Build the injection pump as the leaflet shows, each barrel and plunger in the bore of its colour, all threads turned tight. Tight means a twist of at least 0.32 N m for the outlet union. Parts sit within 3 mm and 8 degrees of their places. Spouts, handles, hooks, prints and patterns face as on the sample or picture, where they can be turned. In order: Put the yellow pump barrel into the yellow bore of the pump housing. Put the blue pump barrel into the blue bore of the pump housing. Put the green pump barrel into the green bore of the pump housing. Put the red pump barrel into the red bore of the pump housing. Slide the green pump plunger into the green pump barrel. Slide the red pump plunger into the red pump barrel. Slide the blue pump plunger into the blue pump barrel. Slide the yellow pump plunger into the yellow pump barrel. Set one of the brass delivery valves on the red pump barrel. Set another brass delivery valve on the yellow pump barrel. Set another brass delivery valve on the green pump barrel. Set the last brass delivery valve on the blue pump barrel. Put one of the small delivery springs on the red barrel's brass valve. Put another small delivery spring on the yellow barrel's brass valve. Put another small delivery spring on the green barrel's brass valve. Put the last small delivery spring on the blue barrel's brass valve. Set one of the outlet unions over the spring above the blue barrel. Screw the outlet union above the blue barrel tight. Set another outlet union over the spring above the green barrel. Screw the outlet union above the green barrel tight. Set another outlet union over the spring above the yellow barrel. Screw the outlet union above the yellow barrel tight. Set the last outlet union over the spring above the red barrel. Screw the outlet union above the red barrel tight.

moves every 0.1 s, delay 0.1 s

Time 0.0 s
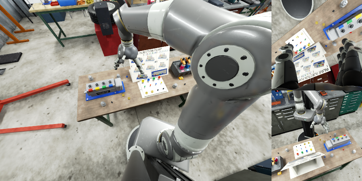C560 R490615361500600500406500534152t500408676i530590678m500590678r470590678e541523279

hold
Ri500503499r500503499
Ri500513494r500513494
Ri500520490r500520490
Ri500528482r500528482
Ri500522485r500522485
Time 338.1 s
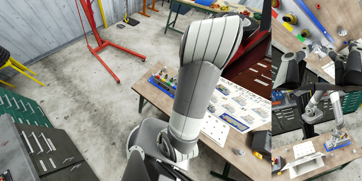C560 R595659365500600500600500497024t500475675i530605671m500522677r470605672e543533302

R500499500500551500500
R500499500500551500500i500496502r500497501
R500499500500546500500
R500499500500535500500t500527488i500497501r500497501
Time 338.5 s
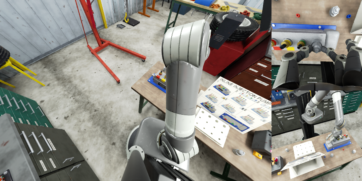C560 R595659365500600500575500434024t500475675i530600674m500522677r470600674e534538306

R500499500500522500500i500497501r500496501
hold
Ri500497501r500498501
hold
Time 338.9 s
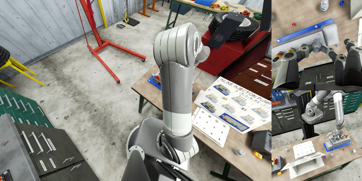C560 R595659365500600500546500411024t500475675i530596676m500522677r470595676e530541309

R500499500500500500500
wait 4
R500498500
hold
hold
R500498500500519500500
R500498500500539500500
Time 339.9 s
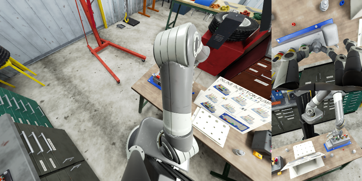C560 R595659365500600500543500410024t500475675i530594676m500522677r470595676e529541309

R500498500500545500500
R500498500501542500500
R500498500501526500500
hold
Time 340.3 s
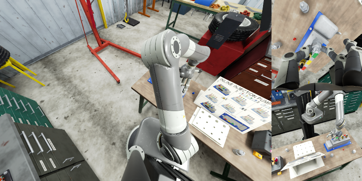C560 R595659365500600500481500402024t500475675i530594676m500522678r470595676e522547314

R500498500500501500500
hold
hold
hold
hold
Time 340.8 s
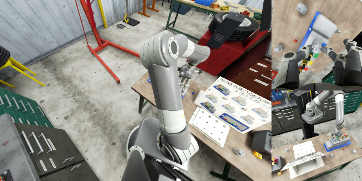C560 R595659365500600500478500402024t500475675i530594676m500522678r470595676e521549314

hold
R500497500
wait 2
R500497500500519500500
R500497500500539500500
R500497500500545500500
R500497500501542500500
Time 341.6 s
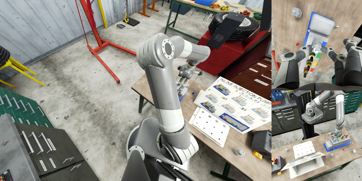C560 R595659365500600499451499413024t500475675i530594676m500522678r470595676e517553317

R500497500501526500500
hold
R500497500500501500500
hold
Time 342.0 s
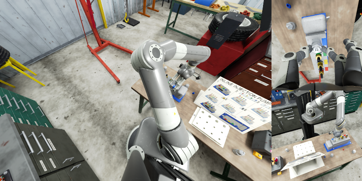C560 R595659365499600500420500439024t500475675i530594676m500522678r470595676e512559320

Rt500521492m500468486
Rt500507498m500489497
Rt500499500m500501500
R500497500t500498500m500502500
Rt500497499m500503499
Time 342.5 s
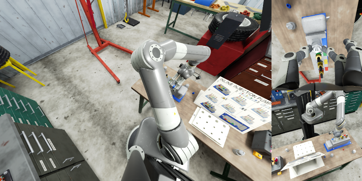C560 R595659365499600500421499439026t500474676i530594676m500524678r470595676e512559320

Rt500497499m500502499
hold
R500500499i500506497m500502500r500505497
Rt500499500i500516491m500502500r500516491
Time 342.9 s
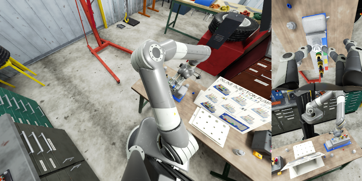C560 R595658365500600500421500439033t500471675i530594676m500527678r470595676e512559320

R500498499t500499501i500517491r500517491
R500497500t500499501i500516490r500516490
R500494500t500499501i500514491r500514490
R500492500500498500500i500512491r500512490
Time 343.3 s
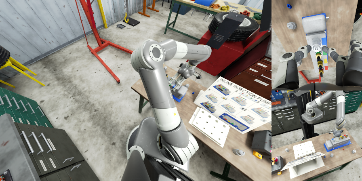C560 R595657365500600500421500439036t500469676i530613666m500528678r470613666e512558320

R500494500500487500500i500509493r500510493
R500498500500474500500i500504496
R501500500500461500500i500504496
R500500500500451500500
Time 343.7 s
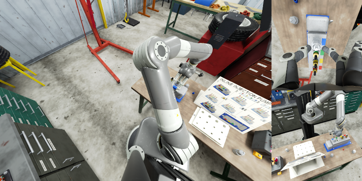C560 R595655365500600500441500419036t500469676i530621660m500528678r470624657e515554317

R500499499500447500500i500503497
R500499499500446500500
R500500500500446500500
R500500501500446500500i500503497
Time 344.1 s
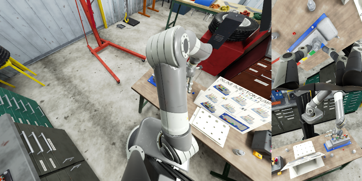C560 R595655365500600500519500402036t500469676i530620661m500529678r470624657e525543310

R500500500500447500500
R500499499500447500500i500503497
R500499500500446500500i500503497
R500500500500447500500i500503497
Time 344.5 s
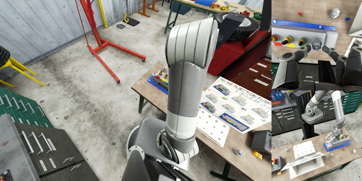C560 R595655365500600499585500448036t500469676i530618663m500529678r470624657e536536304

R500500500500446500500i500503497
R500500500500446501500e516494491
R500500499500447501500
R500500500500447500500
